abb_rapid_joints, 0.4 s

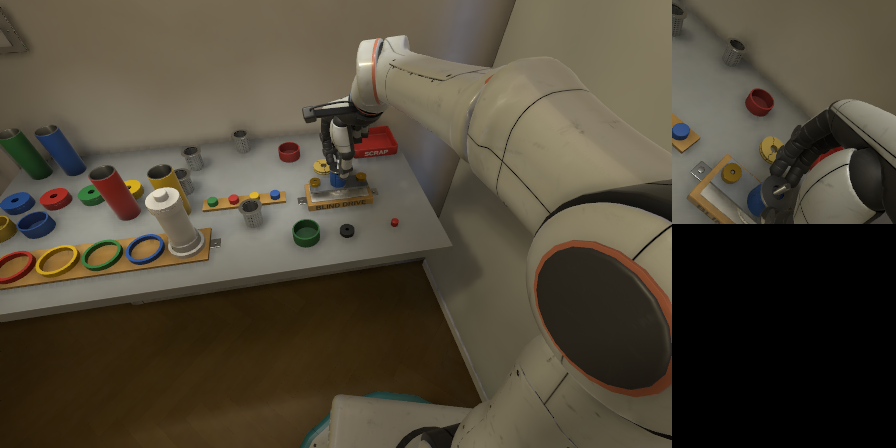R joints -18 2 104 -5 44 -21, 607 215 103, 0 0 -100, 91 41 0, 34, tips 21 38 176, 33 94 178, 9 93 178, -15 61 79, -31 60 72. Torso joints 291. Base. Camera 19 165 556, 66 7 -74, 10 -100 0
MoveAbsJ [-17.9,1.5,103.8,-5.2,43.9,-21.3], vmax, fine, tool0;
g_MoveTo 34.5;
Set_thumb [21.4,38.0,176.1];
Set_index [33.4,94.3,177.9];
Set_middle [8.9,93.2,177.6];
Set_ring [-14.6,61.1,79.2];
Set_little [-31.3,59.8,72.1];
Set_torso [291.2];
Set_base [0.0,0.0,0.0];

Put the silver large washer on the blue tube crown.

MoveAbsJ [-18.0,1.7,104.3,-4.9,43.0,-21.0], vmax, fine, tool0;
g_MoveTo 19.5;
Set_thumb [22.4,47.0,173.9];
Set_index [32.8,90.1,177.0];
Set_middle [8.8,89.4,176.1];
Set_ring [-14.9,61.6,78.9];
Set_little [-30.3,58.9,72.4];
Set_base [0.1,0.1,0.0];
